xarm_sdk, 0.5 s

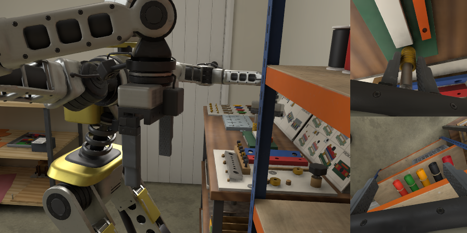R 291 -391 220, 0 0 -100, 0 100 0, 110. L 423 378 59, -4 -15 -99, 96 -26 0, 26. Base. Camera 464 -788 399, -31 92 -24, 94 33 2
right.set_servo_cartesian([291.3, -391.5, 220.5, 180.0, 0.0, 180.0])
right.set_gripper_position(850)
left.set_servo_cartesian([423.1, 378.1, 59.0, 179.9, 9.0, 74.8])
left.set_gripper_position(203)
base.move(0.0, 0.0, 0.0)

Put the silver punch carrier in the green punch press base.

left.set_servo_cartesian([423.3, 378.6, 60.9, 179.9, 9.0, 74.8])
left.set_gripper_position(296)
base.move(-0.1, 0.0, 0.0)
